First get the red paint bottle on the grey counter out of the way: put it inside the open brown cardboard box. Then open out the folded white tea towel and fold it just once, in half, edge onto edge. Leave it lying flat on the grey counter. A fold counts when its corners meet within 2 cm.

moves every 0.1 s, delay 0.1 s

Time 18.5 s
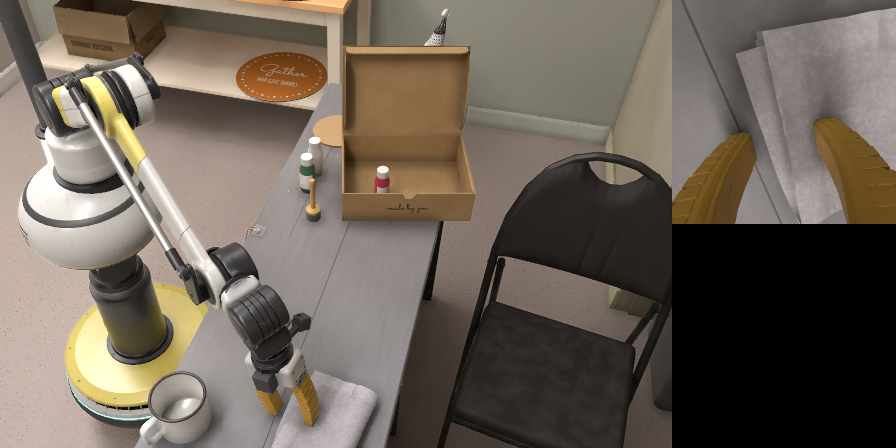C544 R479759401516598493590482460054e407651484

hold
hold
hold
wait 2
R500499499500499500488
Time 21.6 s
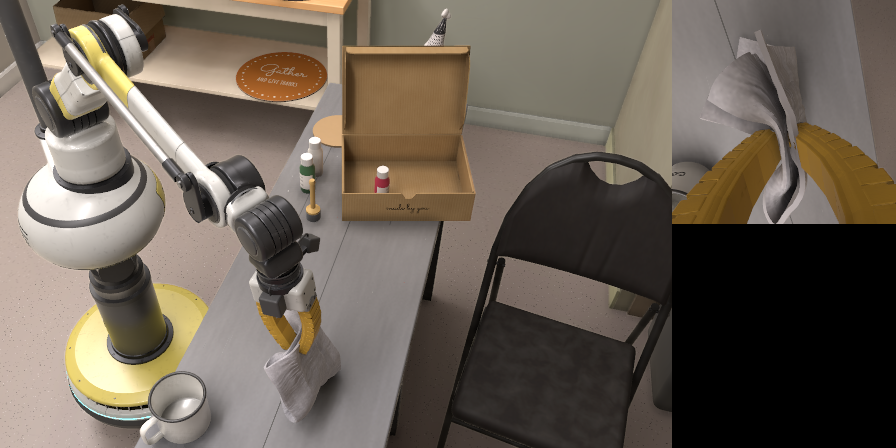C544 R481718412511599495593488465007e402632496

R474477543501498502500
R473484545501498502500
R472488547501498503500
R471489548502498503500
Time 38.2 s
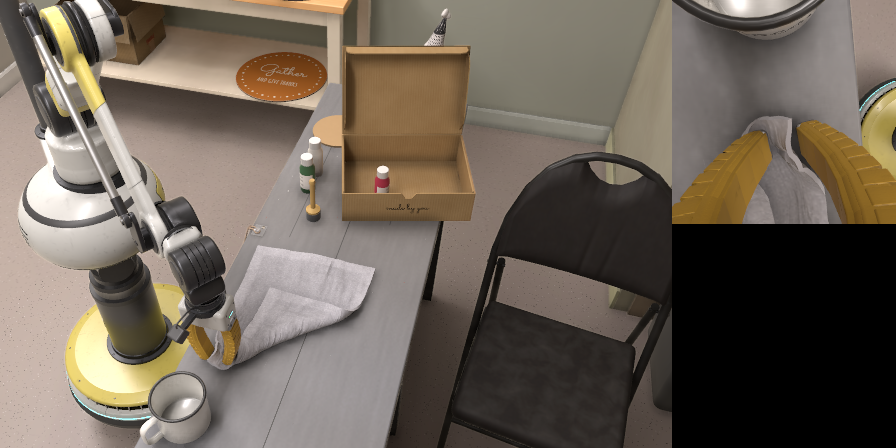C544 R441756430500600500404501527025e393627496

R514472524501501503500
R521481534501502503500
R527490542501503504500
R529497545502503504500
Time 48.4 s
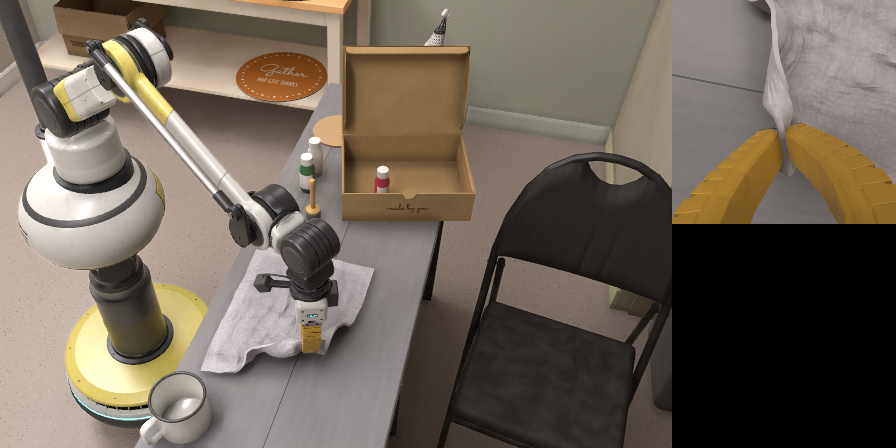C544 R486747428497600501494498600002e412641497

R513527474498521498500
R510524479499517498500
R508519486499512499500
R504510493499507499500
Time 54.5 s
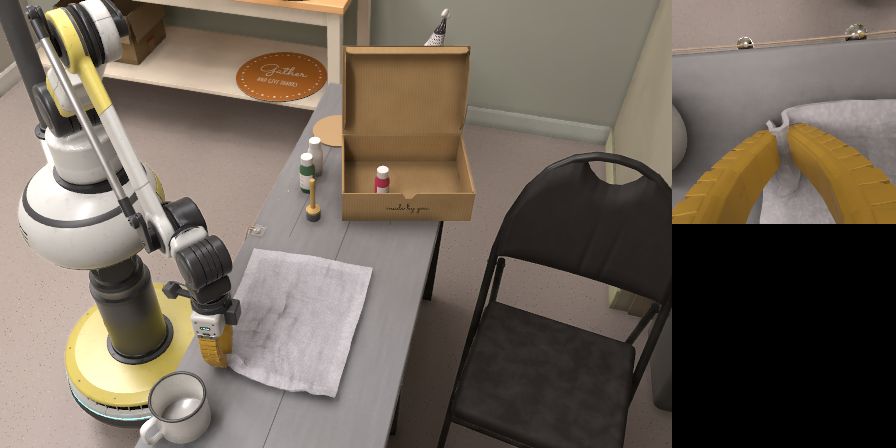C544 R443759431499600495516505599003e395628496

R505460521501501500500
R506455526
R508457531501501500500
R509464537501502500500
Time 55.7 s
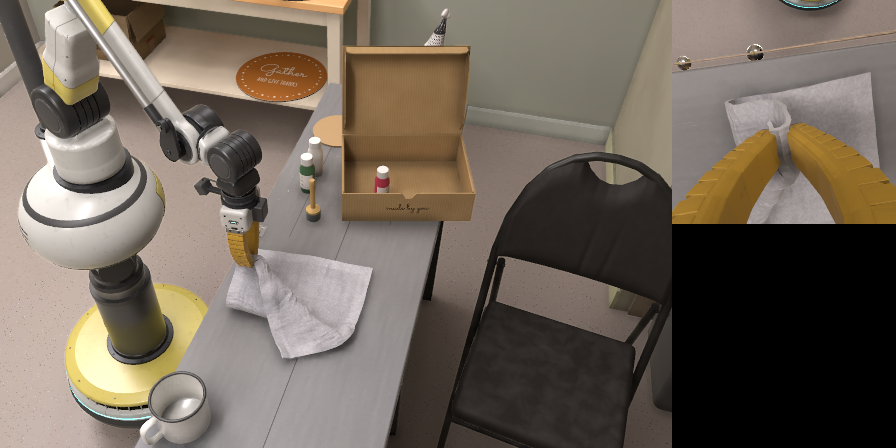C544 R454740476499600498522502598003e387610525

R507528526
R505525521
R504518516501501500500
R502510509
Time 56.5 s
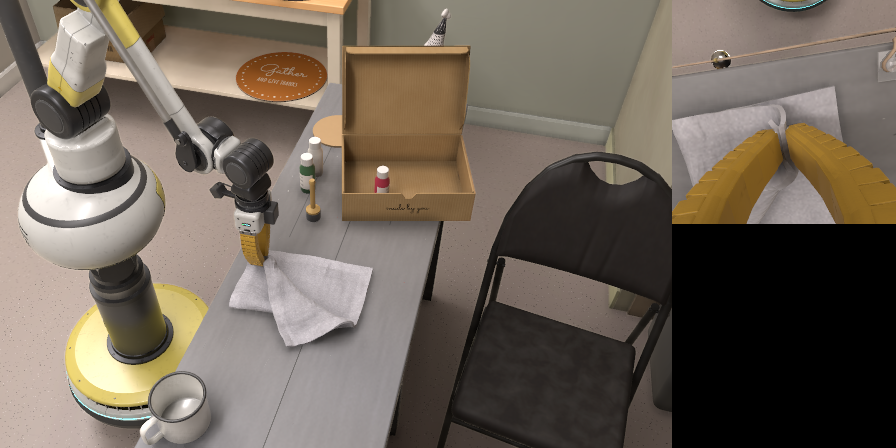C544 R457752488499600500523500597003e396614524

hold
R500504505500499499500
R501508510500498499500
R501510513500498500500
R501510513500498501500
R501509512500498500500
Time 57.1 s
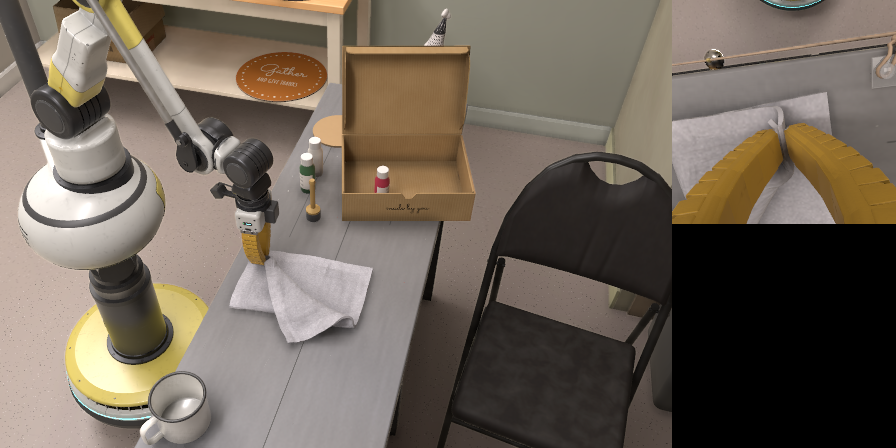C544 R457755491500600500521500598003e398615524

R501508511500498500500
R500505506
hold
hold
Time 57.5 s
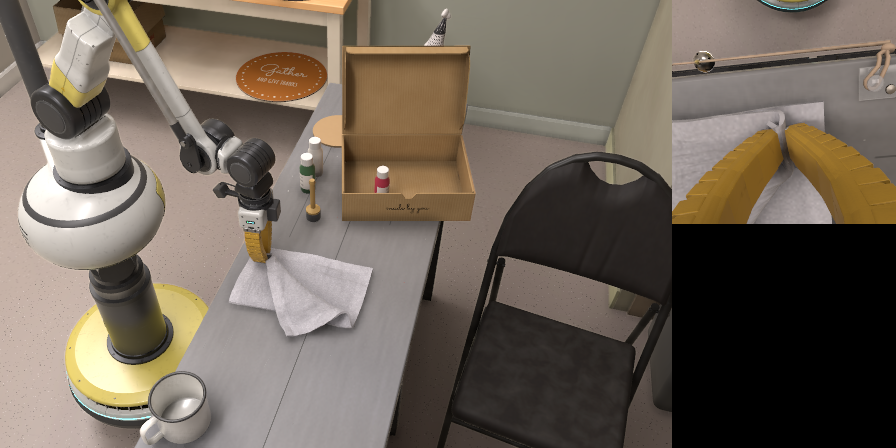C544 R457758495500600499519501598003e400616525

hold
R500500500500500500523
hold
hold
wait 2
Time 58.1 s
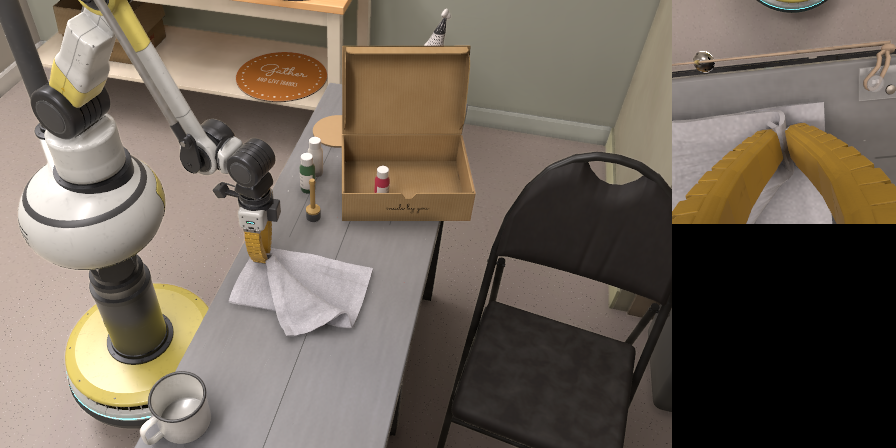C544 R457758495500600499519501598010e400616525

hold
R500500501
R501495504500499500500
R503489507500497500518
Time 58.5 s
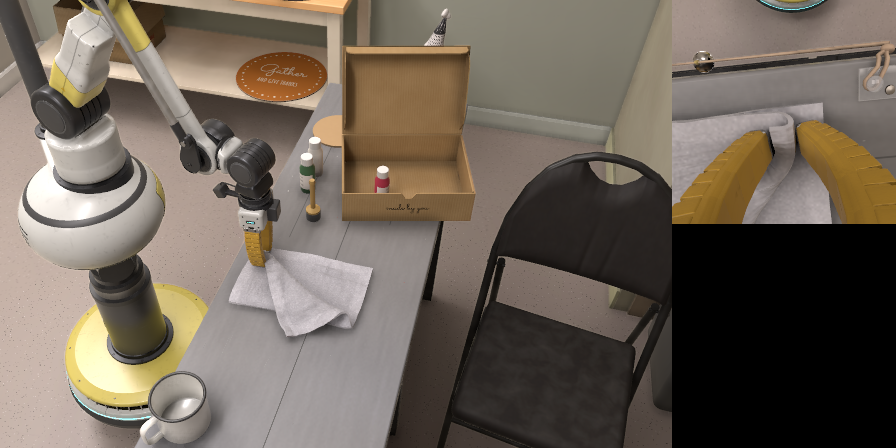C544 R457758495500600499519501598025e400616525

R503482503500491500500
R503478496500484500531
R503479488501479500500
R504482484500477500520
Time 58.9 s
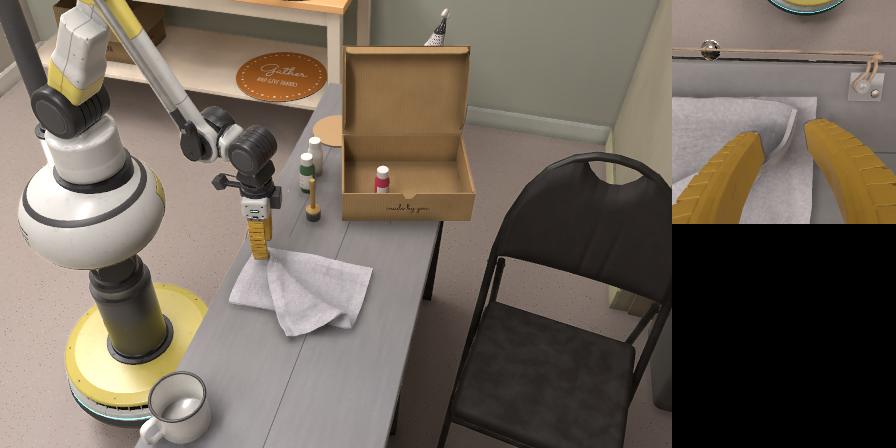C544 R458750495499600500502500600050e396613528

R506488480500475500500
R507493476500473500500
R507498473500472500500
R508500471500470499500
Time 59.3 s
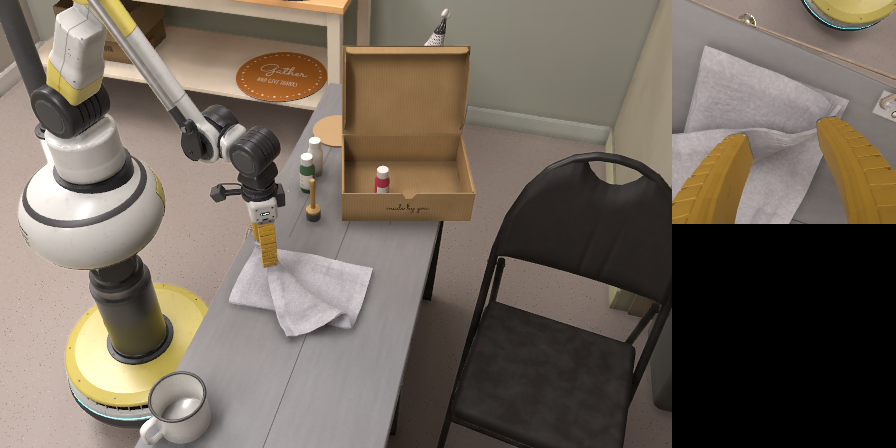C544 R461745486499600500465500594059e394612527

R507500472500471499500
R507500471499471500500
R508500472499471500500
R508500472499470500500
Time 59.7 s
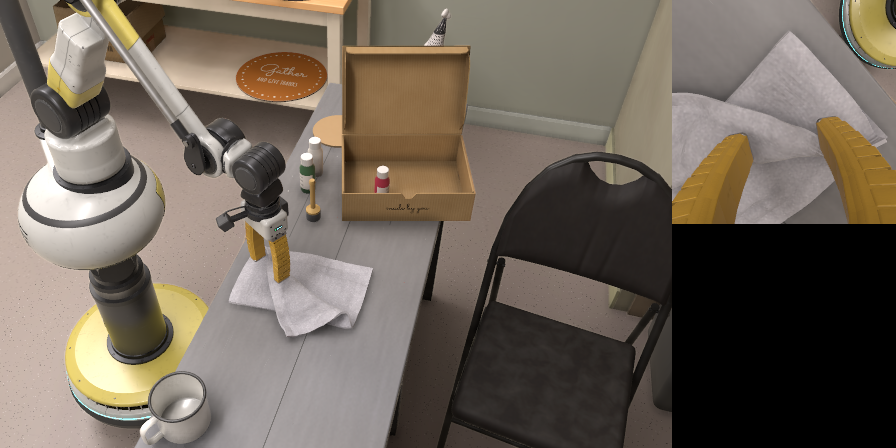C544 R464745475500600500430500572059e396615521

R507500471500470500500
R507501471500471500500
R507501471500471500500
R508501472499471499500
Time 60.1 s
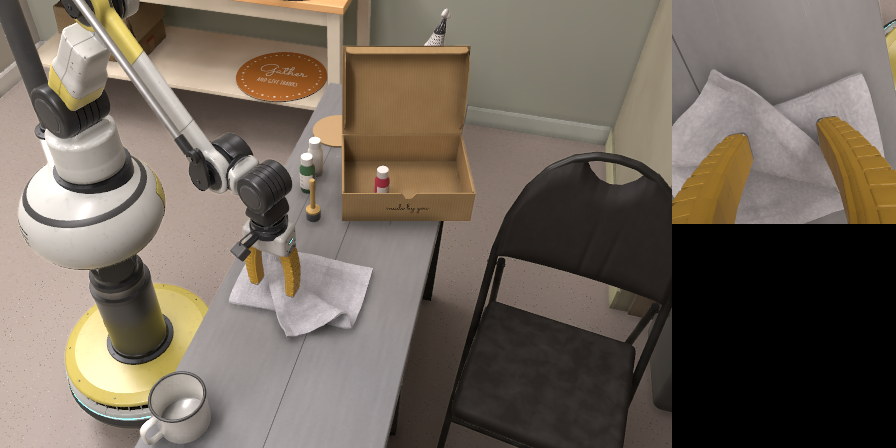C544 R467746463500600500407500536059e399619515

R507502472499472499500
R507503473499473500500
R507505474500475500500
R507507476500477500500
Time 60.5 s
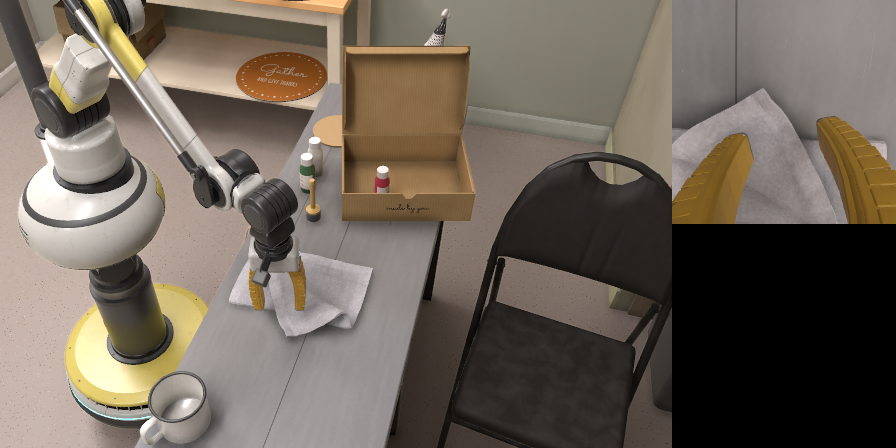C544 R471746451500600500400500497059e402623510

R505507480499481500500
R504505484499486500500
R502503492499492500500
hold
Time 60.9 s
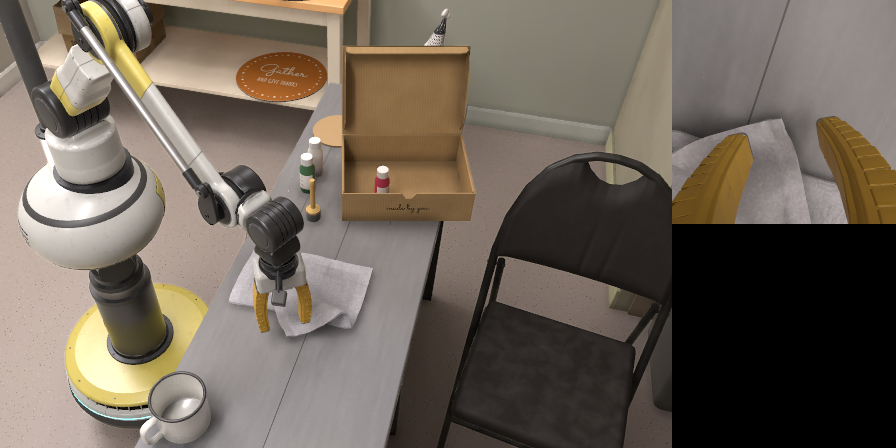C544 R473749443500600500404500473059e405628505

hold
hold
R500505503500497500487
R500512507500494500500
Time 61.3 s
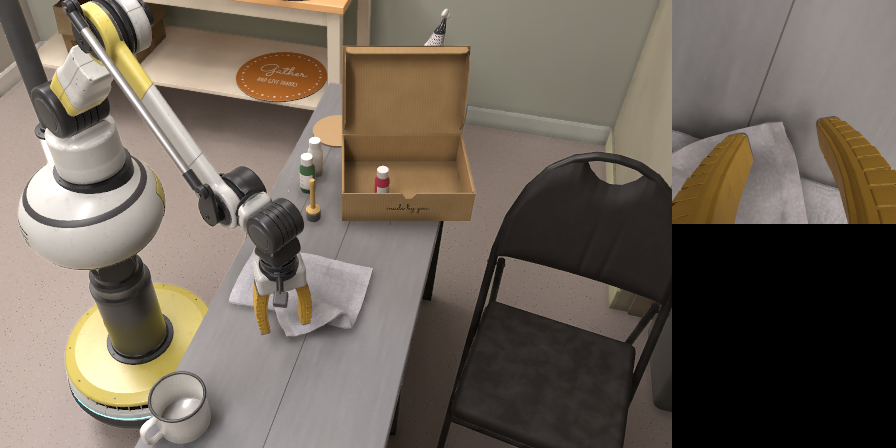C544 R473749443500600499404500471059e405628504

R501519510500492500500
R501522509500492500500
R500520506501495500500
R500516503501498500500
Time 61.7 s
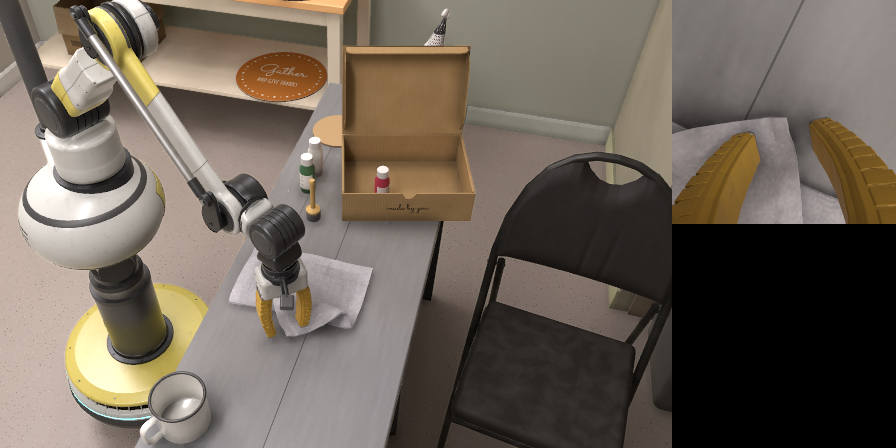C544 R473757447500600499408500461046e407631504

R500509501
R500503500
hold
R499502500500500501490
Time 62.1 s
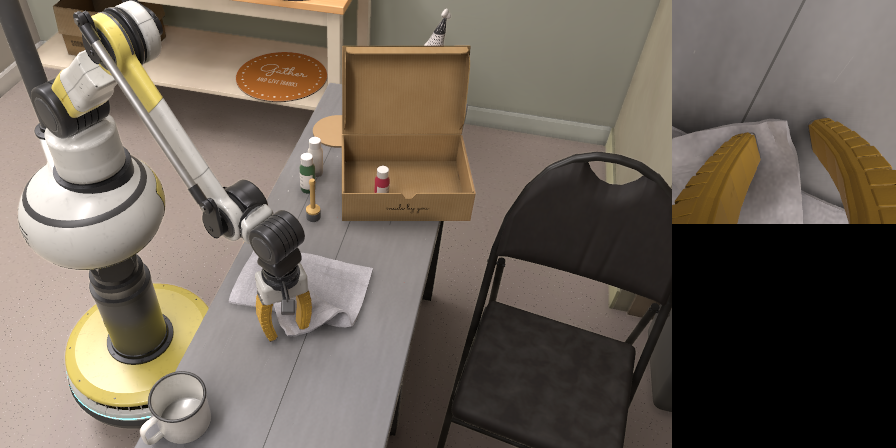C544 R473760447501600500408501460046e408632503

hold
hold
hold
hold
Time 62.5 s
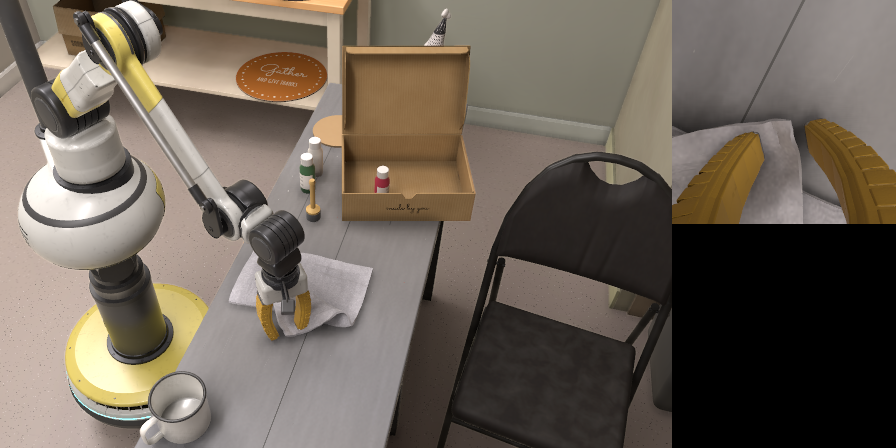C544 R473760448501600500408501460037e408632503

hold
R501502500500500500490
R503502501
R504502501499500501490
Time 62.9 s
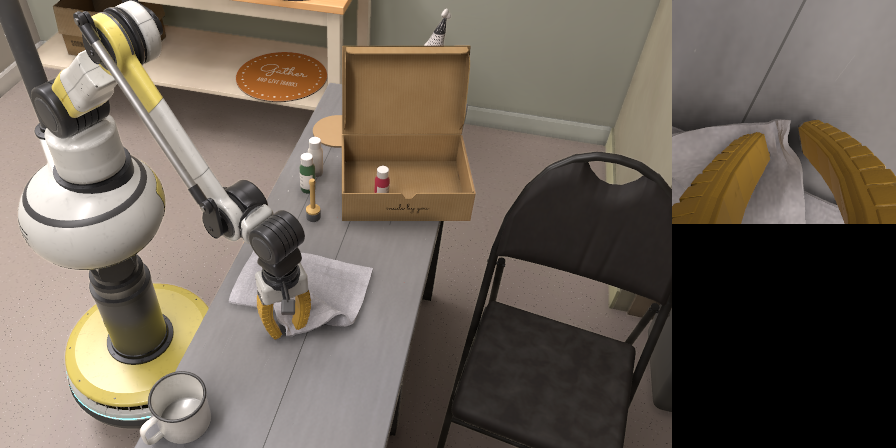C544 R473760448501600500408501460028e408632503

R505502501
R505502501500500501490
R506502502
R506503502500500500495
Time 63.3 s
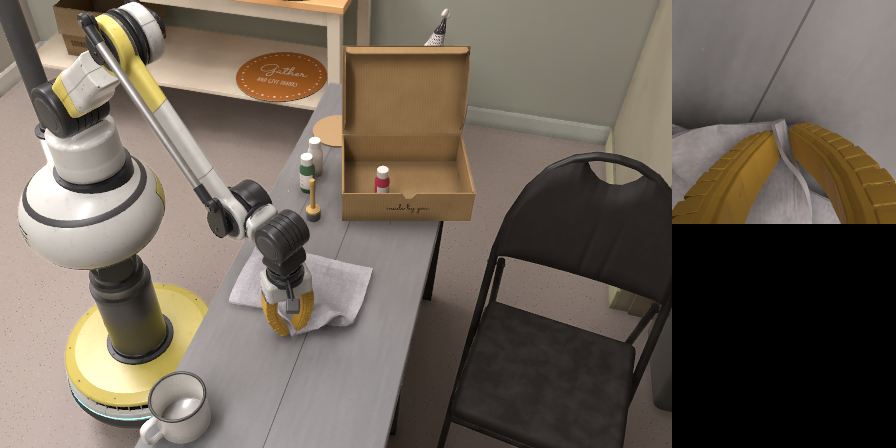C544 R475760448500600500408500460010e410633503

R506503503500500500495
R506503502
R506503502
R505503502
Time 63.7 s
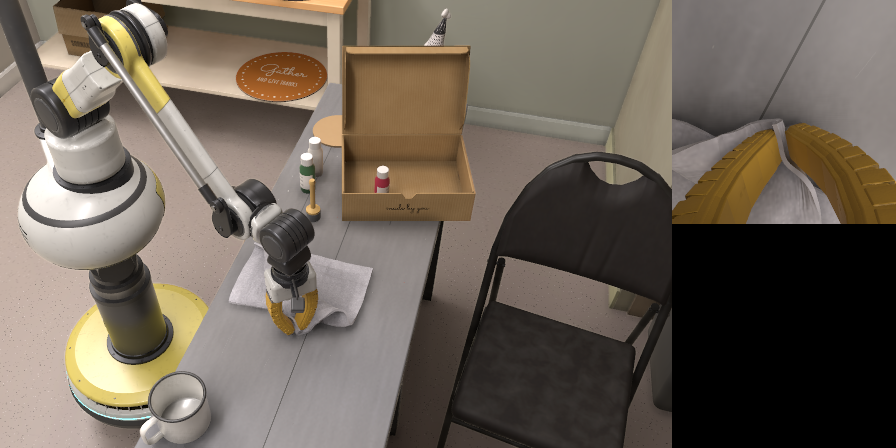C544 R477760449500600500408500460004e411634503

hold
hold
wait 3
R503493504500497500500
R505482509500494500500
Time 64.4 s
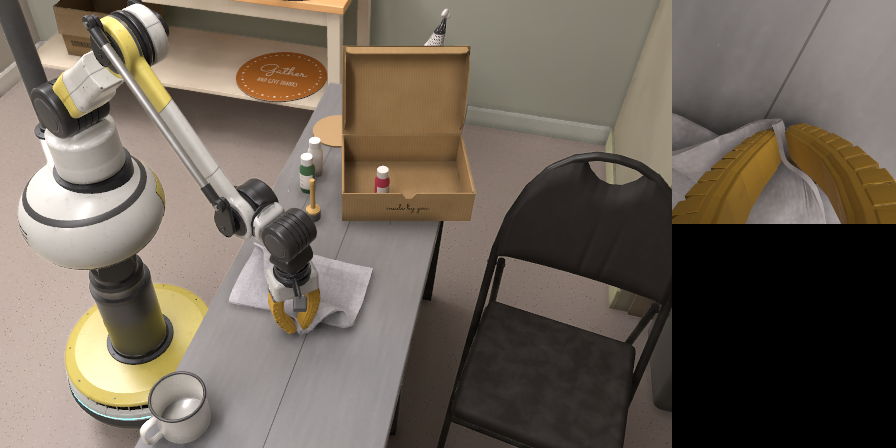C544 R478760450500600500408500460004e411634503

R506468514500490500500
R508458518500486500500
R512456524500481500500
R517460529500477500500
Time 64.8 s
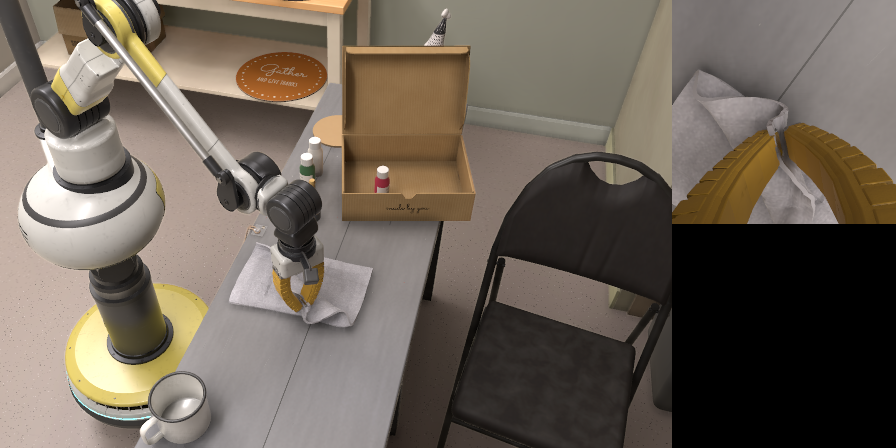C544 R481747456500600500416500445003e408628509

R524473532500474500500
R528489532500473500500
R531505531500472500500
R530516528500474499500
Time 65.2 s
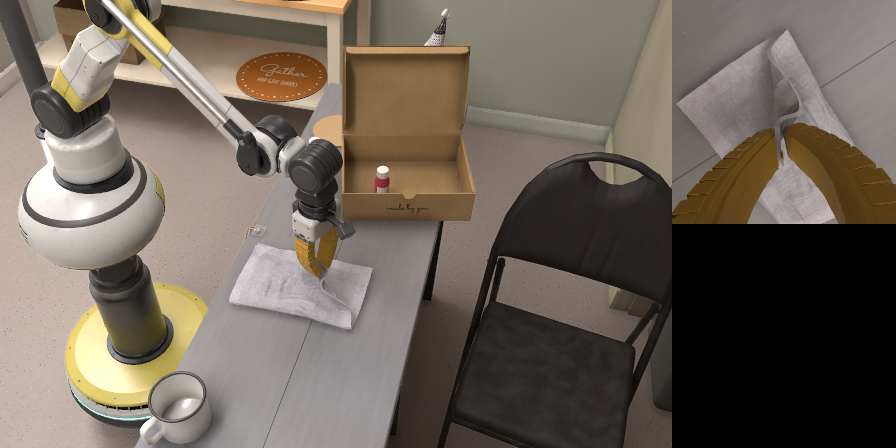C544 R491738469500600500442500419003e407623517

R528525522501479499500
R524529516501483500500
R519527511500487500500
R514521508500491499500
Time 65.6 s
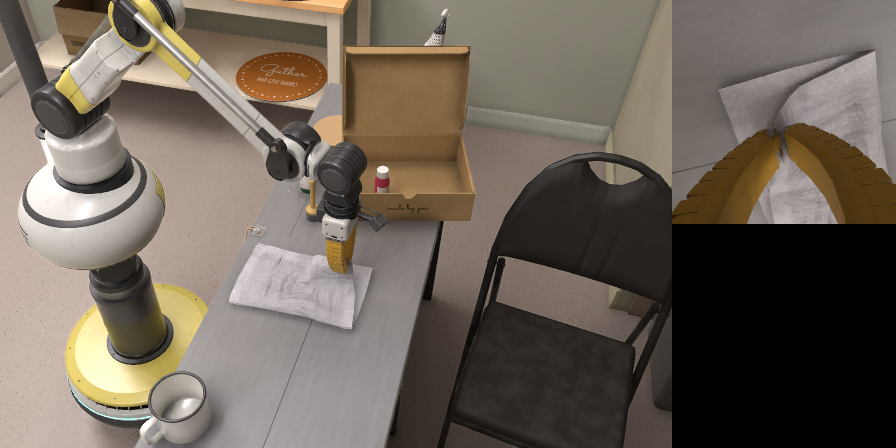C544 R501748478500600500468500405003e416630519

R507511504
R502504501500498500500
R500500500
R500500500500500500500
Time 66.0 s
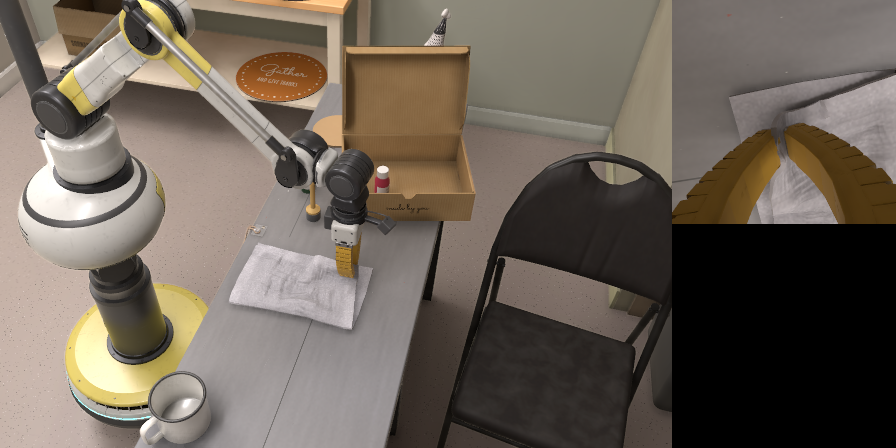C544 R504752479500600500475500403003e420634518

R501501501
R504504503
R508507507
R510510509
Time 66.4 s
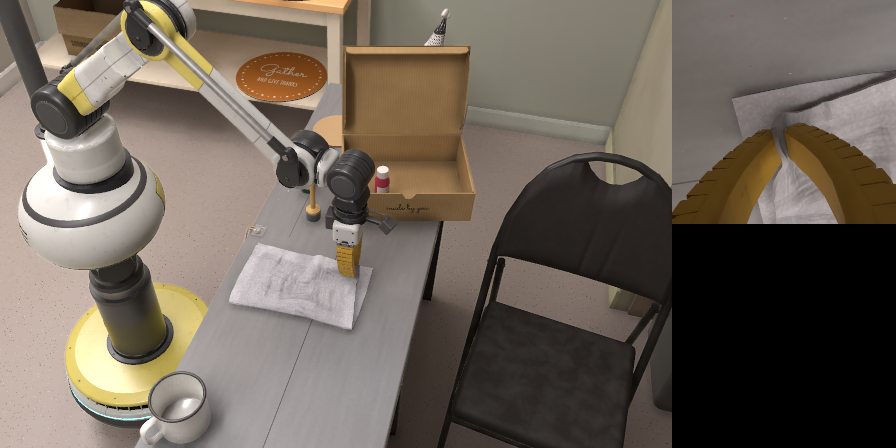C544 R505753480500600500474500403003e420634519

R511510510
R510509510500501500500
R509508509
R505505505
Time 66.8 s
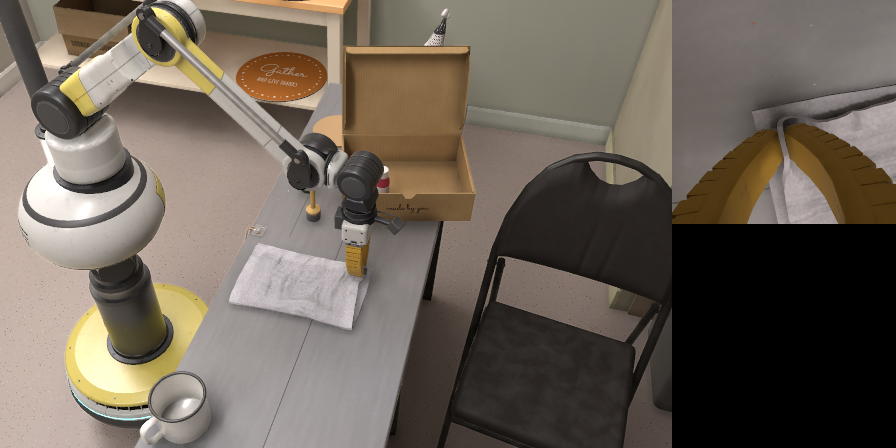C544 R509757484500600500473500404003e424638520

hold
hold
hold
R500500500500500500522
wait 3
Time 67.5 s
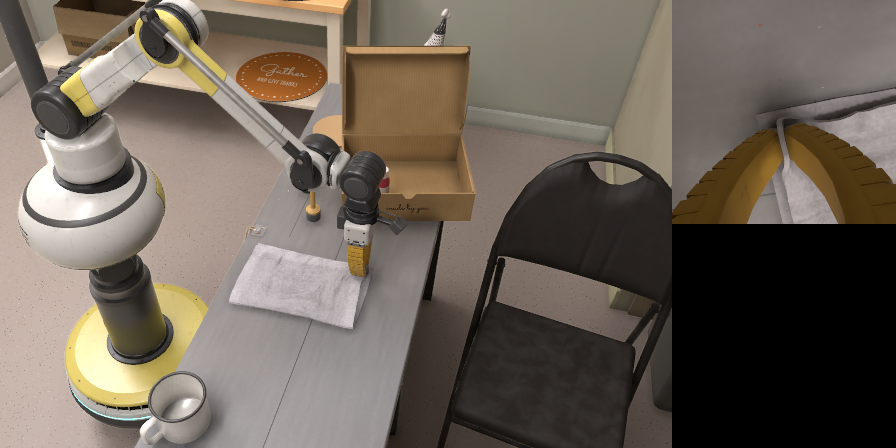C544 R510758485500600500473500404003e425639520

hold
hold
hold
hold
R501498502
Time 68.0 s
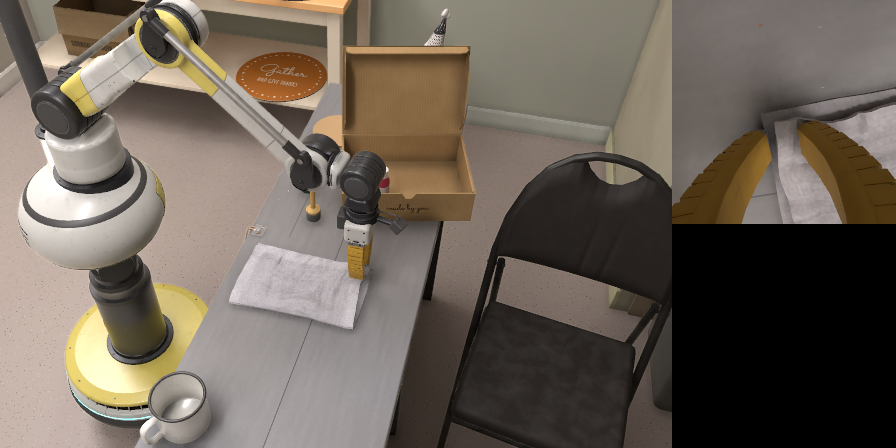C544 R510758485500600500473500404025e425639520

R502493506
R503485508500500500508
R502476507
R500469504500500500520
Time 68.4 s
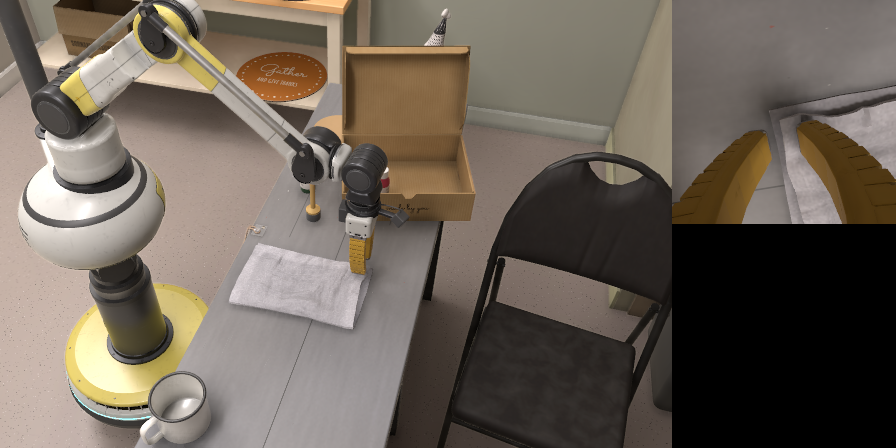C544 R511754488500600500473500404025e424637521

R499466502
R498463503500500500522
R495461505
R492461508500500499520
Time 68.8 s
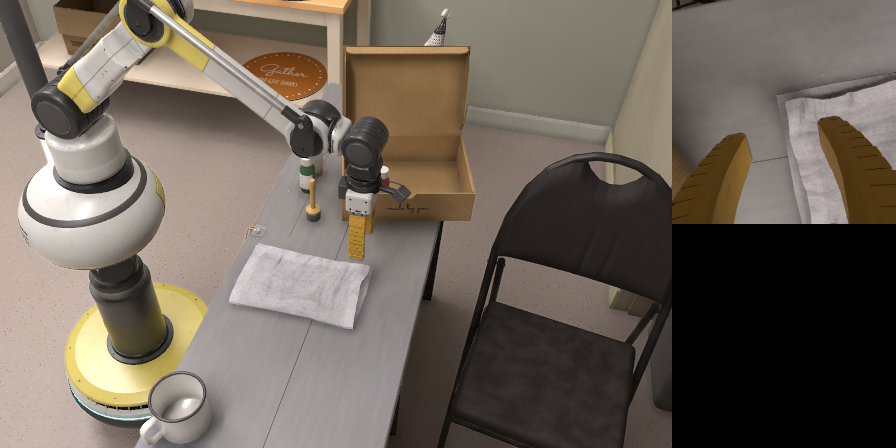C544 R511739489500600500473500404063e419630524

R489462511
R490468512500500500511
R492476510
R495486506
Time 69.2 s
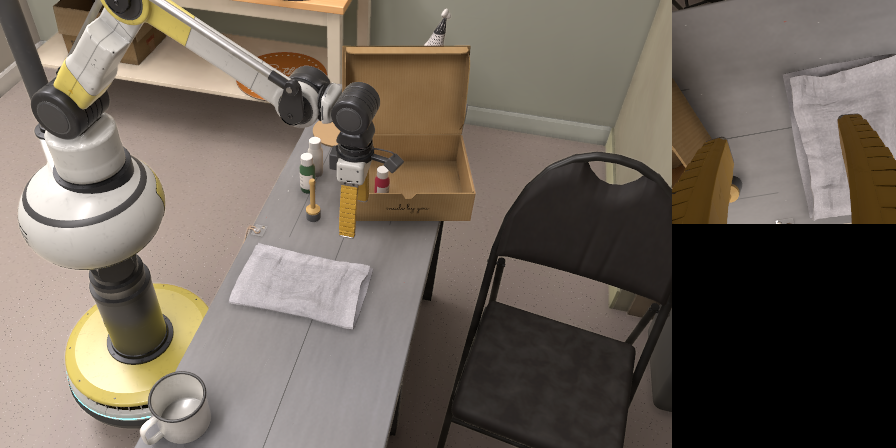C544 R506724493500600500473500404090e411622528

R498494502
R500499500
hold
hold
